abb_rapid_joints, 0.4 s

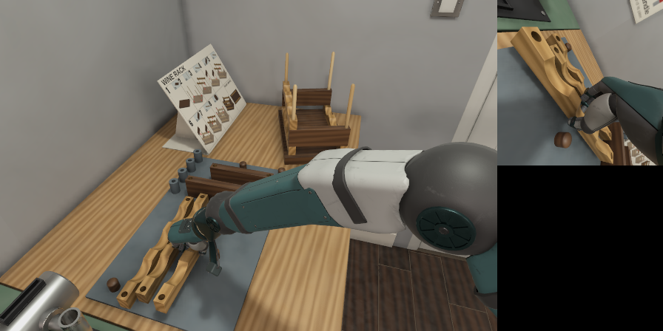R joints -68 48 81 9 -27, 322 650 806, 30 1 -95, 0 100 1, 18, tips 16 30 124, 21 63 125, 5 63 126. Torso joints 527. Base. Camera -87 370 1403, 76 25 -60, 29 -96 -3
MoveAbsJ [-68.2,48.5,81.5,8.8,-27.5], vmax, fine, tool0;
g_MoveTo 18.2;
Set_thumb [15.7,29.6,124.5];
Set_index [21.4,62.8,125.1];
Set_middle [4.7,62.9,125.8];
Set_torso [527.1];
Set_base [0.0,0.0,0.0];

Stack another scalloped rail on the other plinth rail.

MoveAbsJ [-68.2,36.6,91.5,10.7,-27.4], vmax, fine, tool0;
g_MoveTo 3.3;
Set_thumb [18.0,54.1,116.3];
Set_index [20.0,48.8,119.6];
Set_middle [4.9,53.0,121.8];
